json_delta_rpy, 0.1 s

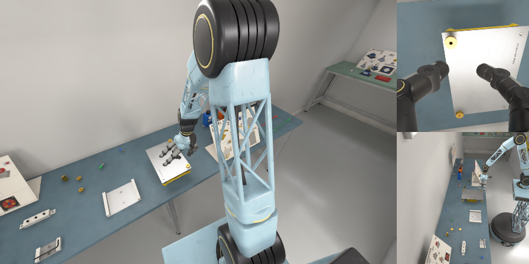R 576 12 222, 5 10 -99, -4 99 10, 38, tips 0 -32 176, 30 122 159, 0 30 178, -30 124 157. Base. Camera 16 170 927, 68 -30 -67, -40 -92 0

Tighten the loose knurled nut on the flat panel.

{"arm": {"position": {"x": -0.4, "y": -2.0, "z": -0.4}, "rotation": {"roll": -1.2, "pitch": 0.3, "yaw": 2.7}}}
